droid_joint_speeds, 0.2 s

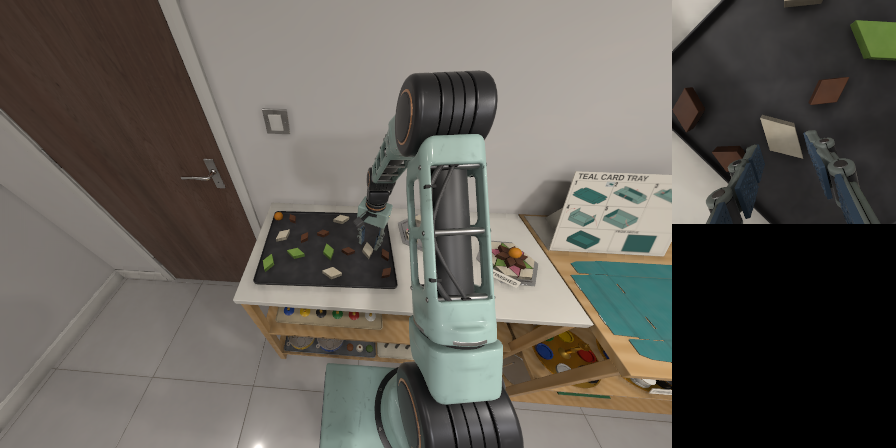R joints -8 41 -2 103 2 36 28, 525 48 63, 1 0 -100, 42 91 0, 47. Torso joints 438. Base. Camera -1 140 714, 68 4 -73, 6 -100 0

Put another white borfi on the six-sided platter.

[0.01, 0.11, 0.01, 0.00, 0.01, -0.12, -0.01, 0.66, 0.000, 0.000, 0.000, 0.00]
